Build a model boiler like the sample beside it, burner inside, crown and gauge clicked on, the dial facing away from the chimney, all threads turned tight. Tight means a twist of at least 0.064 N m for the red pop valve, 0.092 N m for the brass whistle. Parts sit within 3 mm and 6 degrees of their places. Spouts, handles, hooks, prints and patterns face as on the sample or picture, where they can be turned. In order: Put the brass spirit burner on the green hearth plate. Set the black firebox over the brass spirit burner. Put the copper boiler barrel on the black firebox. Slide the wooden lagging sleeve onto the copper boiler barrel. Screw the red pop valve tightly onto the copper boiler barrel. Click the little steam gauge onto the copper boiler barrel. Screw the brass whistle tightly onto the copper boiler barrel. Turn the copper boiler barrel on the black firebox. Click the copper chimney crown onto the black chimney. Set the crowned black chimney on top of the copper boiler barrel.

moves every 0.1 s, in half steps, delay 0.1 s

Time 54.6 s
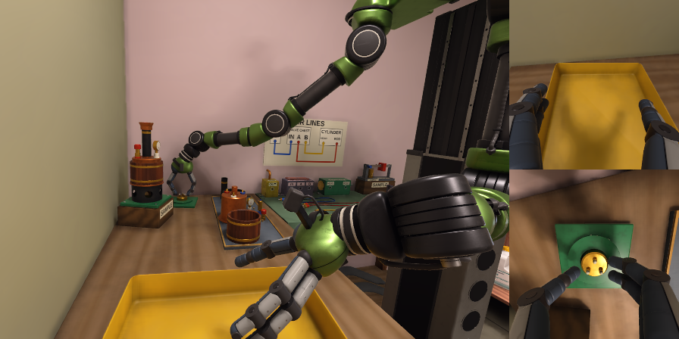C510 R425575514499600501598501522040t500471645i512528646m488528646e522497493 L500553324419558491491503600126t500575645i512426647m488426647e615526366

R564404491519470512500t500478500i500521500m500522500
R590416489520466514500t500473500i500526500m500527500
R608428489520464516500t500474500i500526500m500526500
R619444489522462515500t500482500m500518500
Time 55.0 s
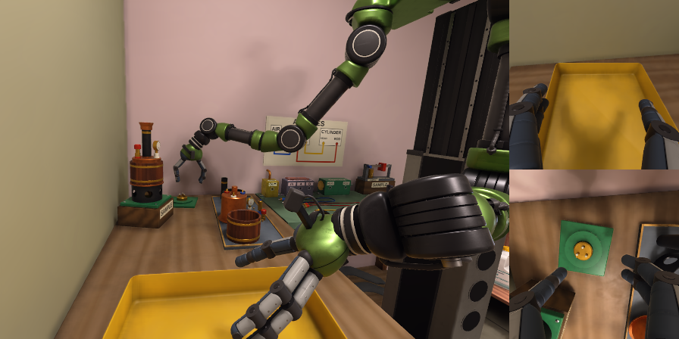C510 R435560513490599511592505538087t500447646i512551647m488551647e536510489 L500553324419558491491503600126t500575645i512426647m488426647e615526366

R624456487522462513500
R628470486522462513500
R631478488522462513500
R631488490522462515500i500501500m500501500
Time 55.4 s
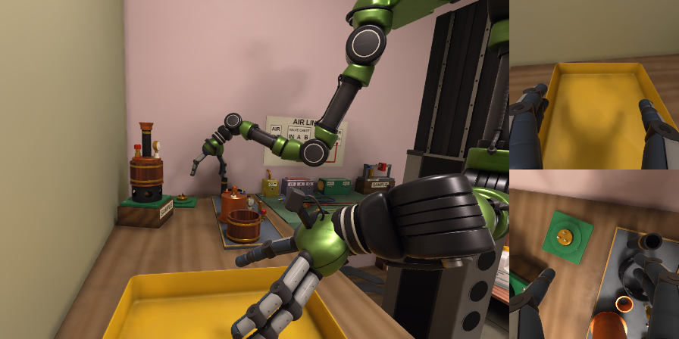C510 R455553512478596520581506558114t500434646i512565647m488565647e558521483 L500552324419557491491503600126t500575645i512426647m488426647e615526366

R631496490522462515500
R632506492522462513500
R626516493522464513500
R610528497519468512500
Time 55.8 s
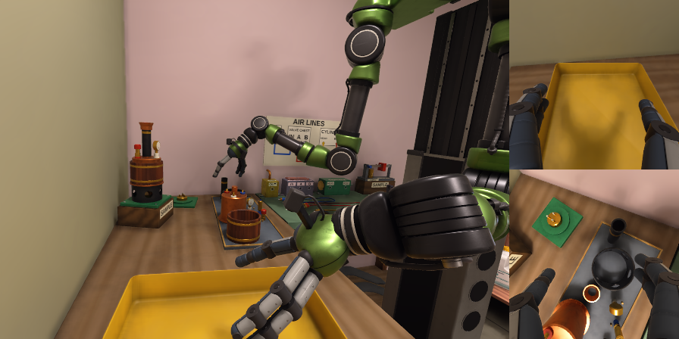C510 R477552510465590526566504575115t500433646i512566647m488566647e581526475 L501552324419557491491503600126t500575645i512426647m488426647e615526366

R586538500515472511500
R554540502512478509500
R528536504508484506500
R509524504505492503500
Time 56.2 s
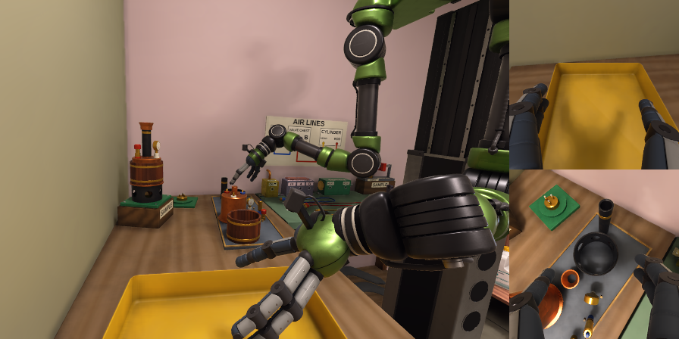C510 R490558510455585527553501585115t500433646i512566647m488566647e597526467 L501553324419557491491503600126t500575645i512426647m488426647e614526366

hold
hold
hold
hold
hold
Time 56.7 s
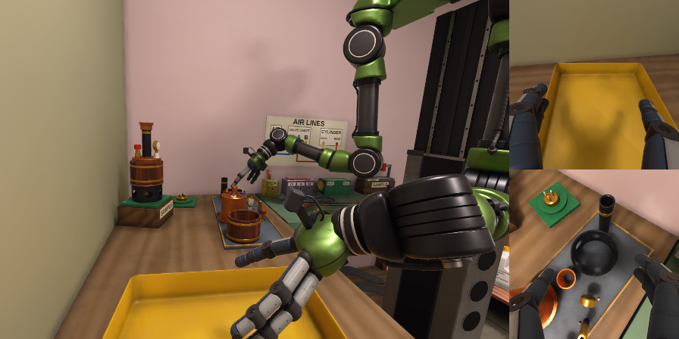C510 R491560510453584527551500586115t500433646i512566647m488566647e598525466 L500553324419557491491503600126t500575645i512426647m488426647e614526366

hold
R500500502
hold
hold
R502500501
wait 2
R495510505
R488524509
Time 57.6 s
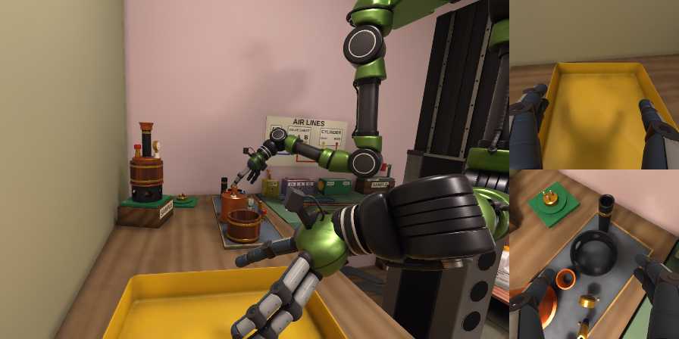C510 R490561511453584527551500586115t500433646i512566647m488566647e598526466 L500553324419557491491503600126t500575645i512426647m488426647e614526366

R478538513500500502500
R473546517
R471550517
R473548517t500504500i500496500m500496500
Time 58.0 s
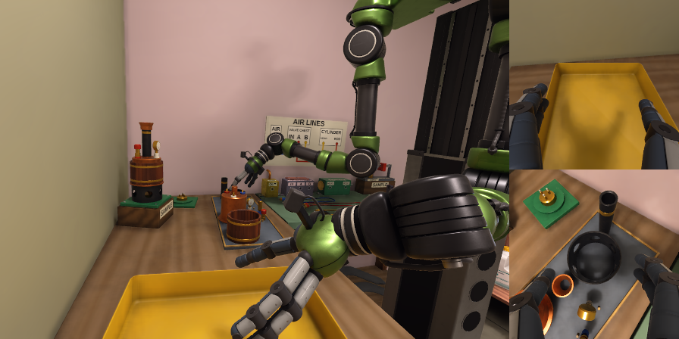C510 R487566512453584527551500586115t500433646i512566647m488566647e596526467 L500553324419558491491503600126t500575645i512426647m488426647e614526365

R477542516t500505500i500495500
R482534512i500495500m500496500
R490520509t500505500i500495500m500496500
Rt500505500i500495500m500496500
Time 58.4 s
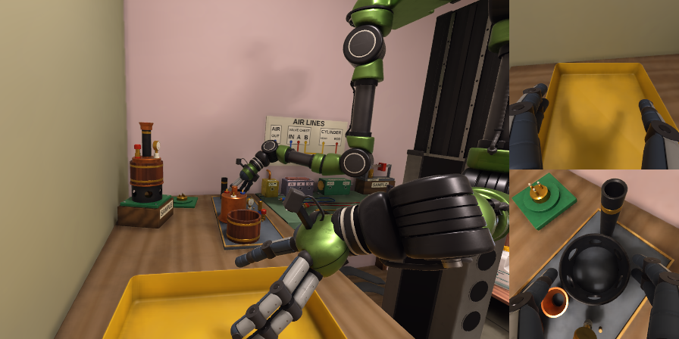C510 R483574515453584527551500586106t500438646i512561647m488562647e592526470 L500553324419558491491503600126t500575645i512426647m488426647e614526366

Ri500495500m500496500
R502500500t500505500i500495500m500496500
Rt500499500i500495500m500496500
Rt500499500i500499500m500496500
Rt500501500m500499500
Rt500510501i500495501m500496501
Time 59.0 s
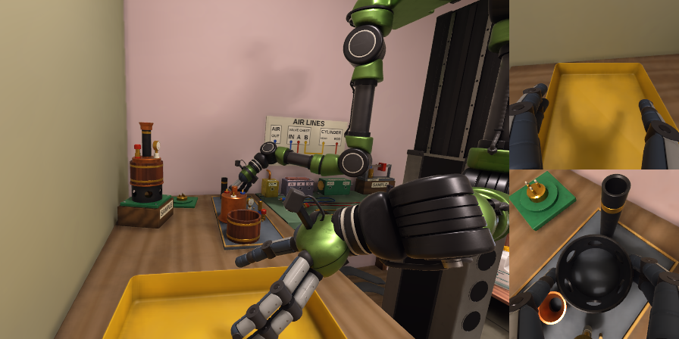C510 R482575516453584528551500586098t500441645i512556646m488556647e591526470 L501553324419557491491503600126t500575645i512426647m488426647e615526366

Rt500517501i500489501m500492501
Rt500521500i500485501m500487501
R502490501t500519500
R502472501i500484501m500485501
R502442501
R502408500
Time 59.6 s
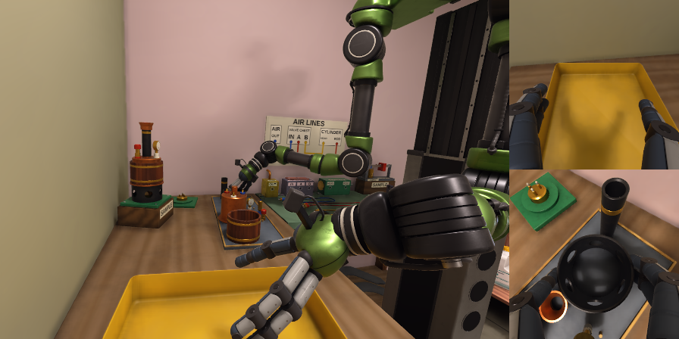C510 R482573516453584527551500586094t500445646i512556647m488556647e591526470 L500553324419558491491503600126t500575645i512426647m488426647e615526366

R500382498500502500500
R493366497500504500500
R470370497502508500500
R437388496500512500500
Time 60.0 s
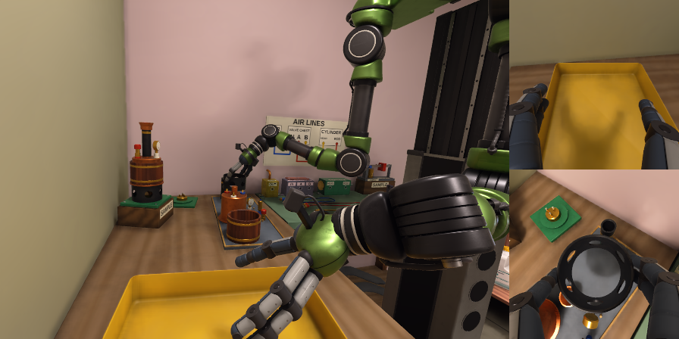C510 R481554516453584528552500585094t500445646i512556647m488556647e589526471 L501552324419557491491503600126t500575645i512426647m488426647e615526366

R404422496500514500500
R380456495500516502500
R367488494500516502500
R363510493500516502500
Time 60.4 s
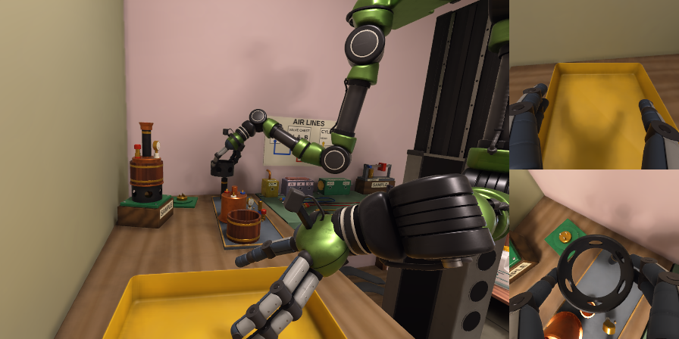C510 R465542515456584532559500581094t500445646i512556647m488556647e576526478 L500553324419558491491503600126t500575645i512426647m488426647e615526366

R365528493500514502500
R369540492500514502500
R377556492500516502500
R386570494500516502500
